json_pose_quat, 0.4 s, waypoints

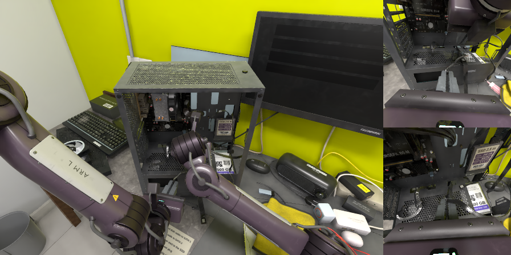R 602 -6 225, 69 -6 -72, -10 -100 -1, 5. L 494 58 175, 91 -20 -36, -21 -98 -1, 5. Base. Head 0 38. Camera 143 0 680, 79 0 -62, 0 -100 0
{"right": {"position": [0.602, -0.006, 0.225], "rotation": [0.012, 0.926, -0.048, 0.374], "gripper": 0.005}, "left": {"position": [0.494, 0.058, 0.175], "rotation": [0.058, 0.820, -0.091, 0.562], "gripper": 0.005}, "base": [0.000, 0.000, 0.000], "head": [-0.001, 0.658]}

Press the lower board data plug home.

{"right": {"position": [0.582, -0.035, 0.244], "rotation": [-0.016, 0.888, 0.059, 0.455], "gripper": 0.000}, "left": {"position": [0.499, 0.066, 0.182], "rotation": [0.056, 0.828, -0.092, 0.550], "gripper": 0.000}, "base": [0.000, 0.000, 0.001]}
